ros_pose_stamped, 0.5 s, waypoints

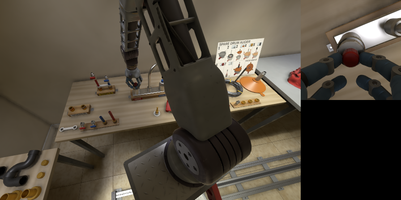R 740 -4 145, 0 0 -100, -61 -79 0, 21, tips 18 -18 147, 18 19 147, -18 15 147, -18 -14 147. Base. Head -28 54. Camera 199 156 721, 53 -27 -81, -46 -89 0
pose: {position: {x: 0.7399, y: -0.0039, z: 0.1449}, orientation: {x: 0.946, y: -0.324, z: 0.000, w: 0.000}}
gripper: {position: 0.0209}
thumb: {thumb_x: 0.0184, thumb_y: -0.0182, thumb_z: 0.1472}
index: {index_x: 0.0184, index_y: 0.0187, index_z: 0.1475}
middle: {middle_x: -0.0184, middle_y: 0.0151, middle_z: 0.1468}
ring: {ring_x: -0.0184, ring_y: -0.0143, ring_z: 0.1466}
base: {forward: 0.0000, left: 0.0000, turn_left: 0.000}
head: {pan: -0.481, tilt: 0.936}

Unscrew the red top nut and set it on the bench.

pose: {position: {x: 0.7362, y: -0.0176, z: 0.1443}, orientation: {x: 0.997, y: 0.075, z: -0.001, w: 0.001}}
gripper: {position: 0.0033}
thumb: {thumb_x: 0.0185, thumb_y: -0.0023, thumb_z: 0.1398}
index: {index_x: 0.0184, index_y: -0.0053, index_z: 0.1360}
middle: {middle_x: -0.0184, middle_y: -0.0051, middle_z: 0.1374}
ring: {ring_x: -0.0184, ring_y: 0.0050, ring_z: 0.1372}
base: {forward: 0.0000, left: -0.0003, turn_left: 0.000}
head: {pan: -0.483, tilt: 0.936}
